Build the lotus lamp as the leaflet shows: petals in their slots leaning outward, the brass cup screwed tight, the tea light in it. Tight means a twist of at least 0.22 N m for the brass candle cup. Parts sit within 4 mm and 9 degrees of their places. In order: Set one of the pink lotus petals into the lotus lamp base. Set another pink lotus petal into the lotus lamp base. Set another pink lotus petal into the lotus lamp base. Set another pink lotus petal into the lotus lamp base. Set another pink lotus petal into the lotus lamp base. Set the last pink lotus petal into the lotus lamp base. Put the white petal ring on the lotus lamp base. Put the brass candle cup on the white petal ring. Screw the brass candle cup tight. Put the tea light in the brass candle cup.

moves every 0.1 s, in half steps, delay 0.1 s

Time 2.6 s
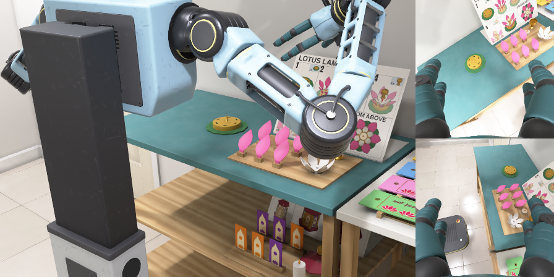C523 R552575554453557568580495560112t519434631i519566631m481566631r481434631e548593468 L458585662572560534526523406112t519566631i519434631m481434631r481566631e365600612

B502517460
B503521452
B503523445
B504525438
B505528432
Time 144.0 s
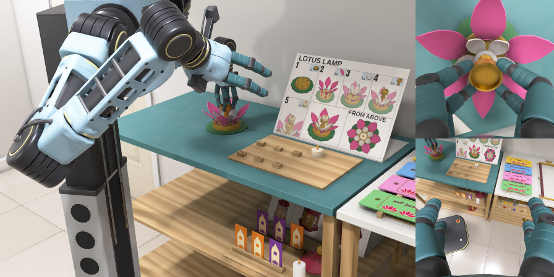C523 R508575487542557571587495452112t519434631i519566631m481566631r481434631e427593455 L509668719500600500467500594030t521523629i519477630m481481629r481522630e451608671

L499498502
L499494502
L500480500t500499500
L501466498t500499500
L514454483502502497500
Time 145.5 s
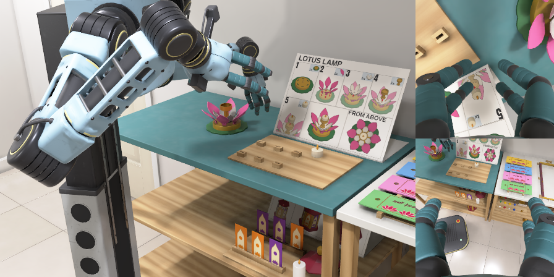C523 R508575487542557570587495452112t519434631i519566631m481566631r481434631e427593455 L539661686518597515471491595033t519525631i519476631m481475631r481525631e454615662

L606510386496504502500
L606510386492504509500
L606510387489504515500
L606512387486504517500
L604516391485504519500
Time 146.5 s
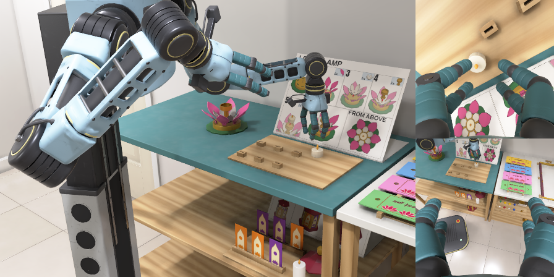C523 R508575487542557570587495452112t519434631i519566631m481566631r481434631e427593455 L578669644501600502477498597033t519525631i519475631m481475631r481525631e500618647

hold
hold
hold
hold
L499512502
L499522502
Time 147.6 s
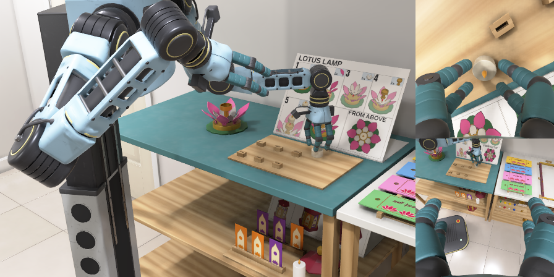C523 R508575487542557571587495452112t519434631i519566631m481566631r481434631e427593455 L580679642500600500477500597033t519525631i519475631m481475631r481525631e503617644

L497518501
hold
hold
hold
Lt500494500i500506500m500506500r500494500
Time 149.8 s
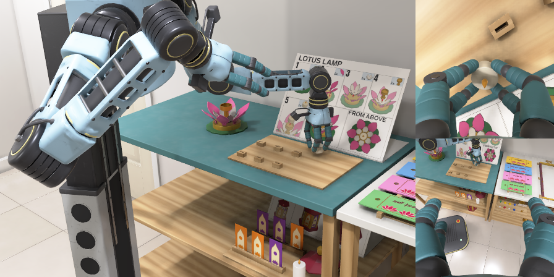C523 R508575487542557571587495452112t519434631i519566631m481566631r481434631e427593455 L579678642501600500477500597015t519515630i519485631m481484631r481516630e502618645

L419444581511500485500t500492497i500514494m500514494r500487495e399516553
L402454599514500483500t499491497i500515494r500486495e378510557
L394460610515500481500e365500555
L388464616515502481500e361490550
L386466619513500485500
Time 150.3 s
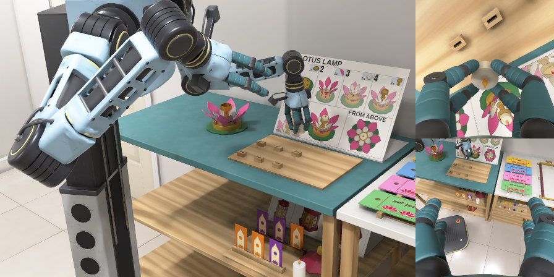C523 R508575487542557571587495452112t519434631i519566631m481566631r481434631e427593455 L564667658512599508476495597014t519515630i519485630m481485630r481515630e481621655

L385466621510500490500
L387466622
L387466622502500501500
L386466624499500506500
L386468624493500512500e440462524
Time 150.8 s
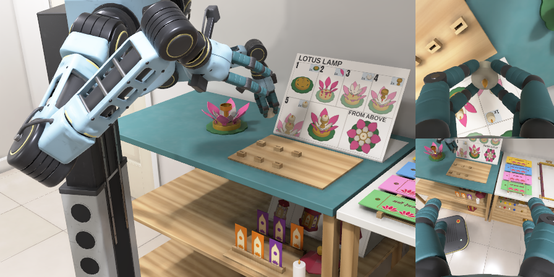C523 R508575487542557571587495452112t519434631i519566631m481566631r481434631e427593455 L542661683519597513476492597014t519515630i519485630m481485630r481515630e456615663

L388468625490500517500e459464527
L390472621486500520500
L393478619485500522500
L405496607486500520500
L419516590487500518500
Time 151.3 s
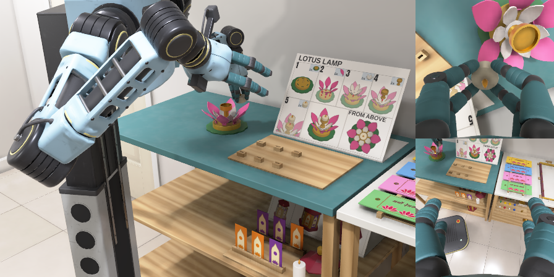C523 R508575487542557571587495452112t519434631i519566631m481566631r481434631e427593455 L519655707509599505477497597014t519515630i519485630m481485630r481515630e448608669

L445532561
L471538532
L487530511
hold
Lt500493498i500511496m500511496r500488496
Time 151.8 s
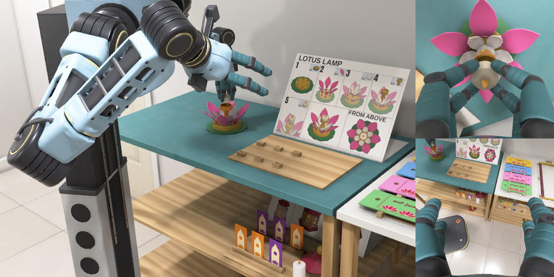C523 R508575487542557571587495452112t519434631i519566631m481566631r481434631e427593455 L509660719501600500477501597014t519515630i519485630m481485630r481515630e448604673

Lt500495498i500509497m500508497r500491496
hold
hold
L500504500m500509497
L499508502
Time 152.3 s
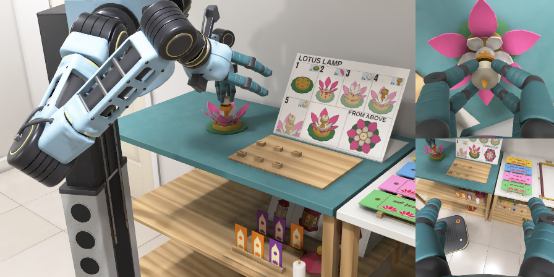C523 R508575487542557570587495452112t519434631i519566631m481566631r481434631e427593455 L508661719501600500477500597014t519516630i519485631m481485630r481516630e448605672

L499512502
L499512502
L498514499
L498514499
L498512499
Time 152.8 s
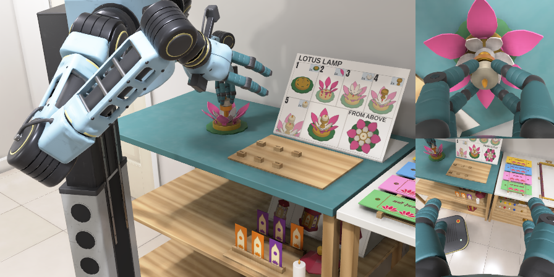C523 R508575487542557570587495452112t519434631i519566631m481566631r481434631e427593455 L508663720501600500477500597014t519515630i519485631m481485630r481515630e448605672

hold
hold
Lt499494498i500511495m500511496r500489496
Lt499492498i500513495m500512495r500488496
Lt499491497i500514494m500514494r500486495
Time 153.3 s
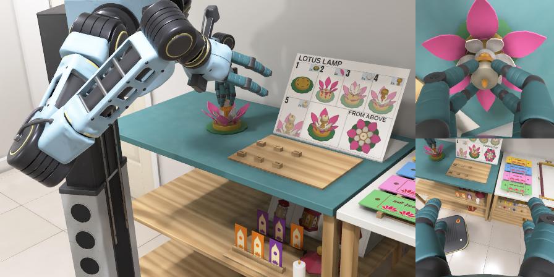C523 R508575487542557571587495452112t519434631i519566631m481566631r481434631e427593455 L508664719501600500477500597014t519515630i519485630m481485630r481515630e448605672

Lt500494498i500511496m500511496r500489496
Lt500498499i500504499m500503499r500497499
Lt500501500i500499500m500499500r500501500
Lt500503500i500496500m500496500r500503500
L500502500499500502500t500505500i500494500m500495500r500505500
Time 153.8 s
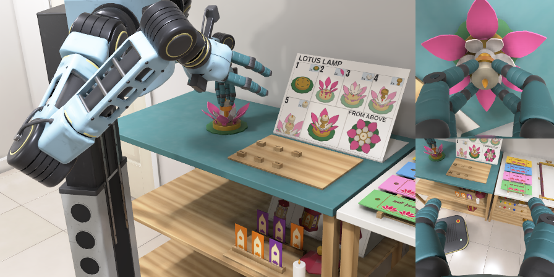C523 R508575487542557571587495452112t519434631i519566631m481566631r481434631e427593455 L508664719501600500477500597016t519517630i519484630m481484630r481517630e448605672

hold
hold
Li500496501m500497501
Lt500502501r500501501
Lm500498501r500502501
L498496499m500498500
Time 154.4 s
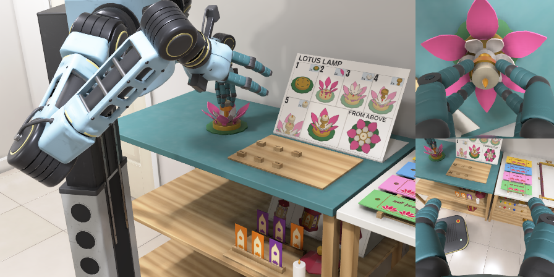C523 R508575487542557571587495452112t519434631i519566631m481566631r481434631e427593455 L508665719500600500477500597028t519522631i519478631m481478631r481522631e449605672

L498482499i500499500r500501500
L498466499
L500444500
L498426499503500499500t500506500i500494500m500494500r500506500
L495416488505500499500t500515500i500485500m500485500r500515500
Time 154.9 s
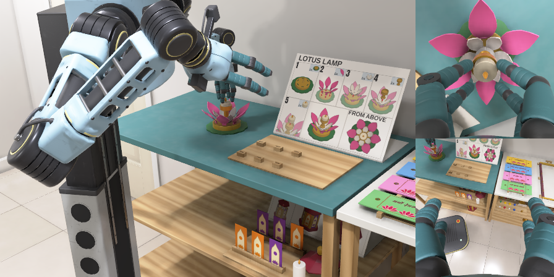C523 R508575487542557570587495452112t519434631i519566631m481566631r481434631e427593455 L508659719500600500477500597030t519523631i519477631m481477631r481523631e448604673

L489414475509500496500
L479418451518500492500
L471426430528500488500e431508440
L468434419533500487500e423508424
L469442418533500487500e428506420
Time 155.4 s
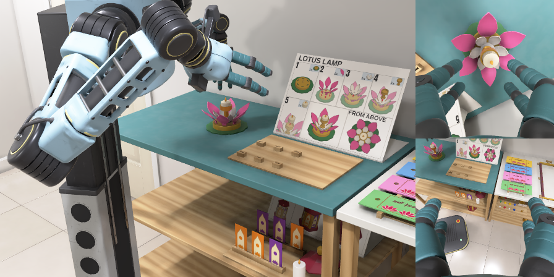C523 R508575487542557570587495452112t519434631i519566631m481566631r481434631e427593455 L505642712505599512477489597059t519538631i519463631m481462631r481537631e440603669

L474456432527500490500
L481470452518500492500
L490484473
hold
hold
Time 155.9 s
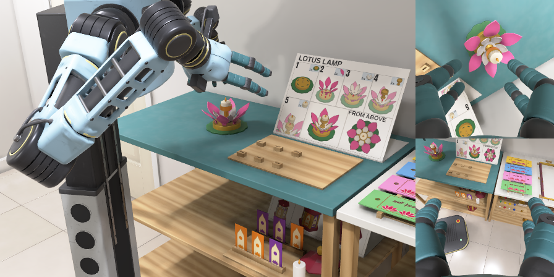C523 R508575487542557571587495452112t519434631i519566631m481566631r481434631e427593455 L501635701511595527476476594059t519538631i519462631m481462631r481538631e428603656

hold
hold
hold
hold
hold
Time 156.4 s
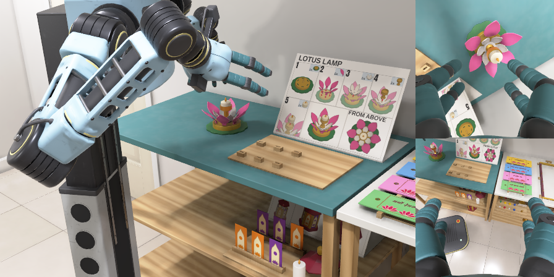C523 R508575487542557571587495452112t519434631i519566631m481566631r481434631e427593455 L501635701512595527476476594059t519538631i519462631m481462631r481538631e428603656

hold
hold
hold
hold
hold
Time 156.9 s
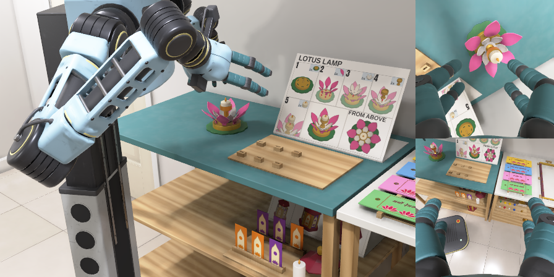C523 R508575487542557571587495452112t519434631i519566631m481566631r481434631e427593455 L501635701512596527476476594059t519538631i519462631m481462631r481538631e428603656

done
